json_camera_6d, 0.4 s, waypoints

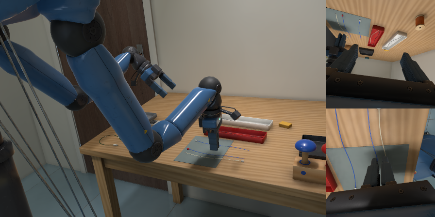R 186 135 1123, 13 92 37, -36 39 -85, 10. L 22 -81 1341, 73 68 -2, 38 -39 84, 94. Camera 597, -12 -93 -36
{"right": {"position": [0.186, 0.135, 1.123], "rotation": [0.923, 0.023, -0.385, -0.363, 0.388, -0.847], "gripper": 0.010}, "left": {"position": [0.022, -0.081, 1.341], "rotation": [-0.560, 0.621, 0.549, 0.384, -0.393, 0.836], "gripper": 0.094}}

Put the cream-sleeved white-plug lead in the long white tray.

{"right": {"position": [0.177, 0.142, 1.113], "rotation": [0.925, 0.030, -0.380, -0.362, 0.377, -0.853], "gripper": 0.010}, "left": {"position": [0.022, -0.081, 1.341], "rotation": [-0.560, 0.620, 0.549, 0.383, -0.393, 0.836], "gripper": 0.094}}
